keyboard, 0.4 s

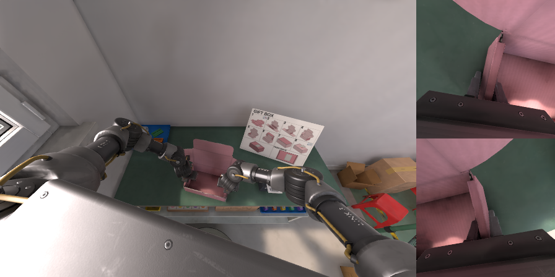R 113 823 301, 6 97 24, 97 0 -26, 15. L -110 825 360, 6 97 21, 96 0 -27, 22. Base. Camera 1625, 0 77 63, 100 0 0

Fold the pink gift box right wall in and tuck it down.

R> a1 x8 L> a2 r60 s5 k5 e1 j2 z4 B 0 0 -0.1
